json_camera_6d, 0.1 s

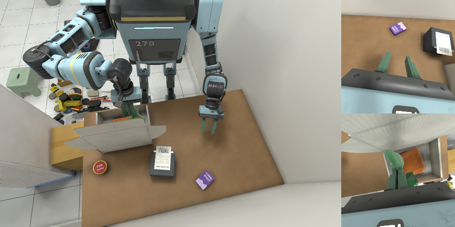R -173 -5 716, 0 66 75, -98 15 -13, 3. L 184 85 807, -8 94 33, -100 -9 1, 40. Base. Camera 901, 4 -43 -90
{"right": {"position": [-0.173, -0.005, 0.716], "rotation": [0.200, 0.732, -0.652, -0.980, 0.151, -0.132], "gripper": 0.003}, "left": {"position": [0.184, 0.085, 0.807], "rotation": [-0.035, 0.328, -0.944, -0.996, -0.089, 0.006], "gripper": 0.040}, "base": [0.000, 0.000, 0.000]}

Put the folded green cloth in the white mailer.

{"right": {"position": [-0.160, -0.005, 0.717], "rotation": [0.232, 0.725, -0.648, -0.973, 0.181, -0.145], "gripper": 0.000}, "left": {"position": [0.185, 0.086, 0.807], "rotation": [-0.034, 0.328, -0.944, -0.996, -0.090, 0.005], "gripper": 0.040}, "base": [0.002, 0.002, -0.028]}
